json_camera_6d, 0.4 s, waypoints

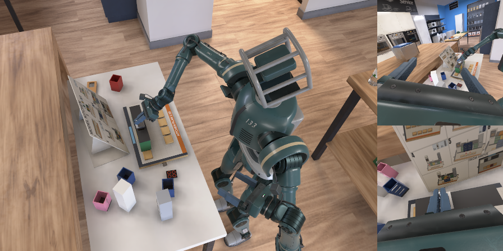R -260 -21 1573, -73 58 37, -32 -76 57, 4. L 135 185 995, -80 -45 40, 56 -30 77, 110. Base. Camera 1411, 2 -60 -80
{"right": {"position": [-0.260, -0.021, 1.573], "rotation": [-0.610, -0.296, -0.735, -0.319, -0.758, 0.569], "gripper": 0.004}, "left": {"position": [0.135, 0.185, 0.995], "rotation": [0.222, -0.843, -0.490, 0.557, -0.303, 0.773], "gripper": 0.110}, "base": [0.000, 0.000, 0.000]}

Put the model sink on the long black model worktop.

{"right": {"position": [-0.261, -0.010, 1.587], "rotation": [-0.613, -0.302, -0.730, -0.319, -0.751, 0.578], "gripper": 0.000}, "left": {"position": [0.135, 0.185, 0.995], "rotation": [0.222, -0.843, -0.490, 0.558, -0.303, 0.773], "gripper": 0.110}, "base": [0.000, 0.000, 0.000]}
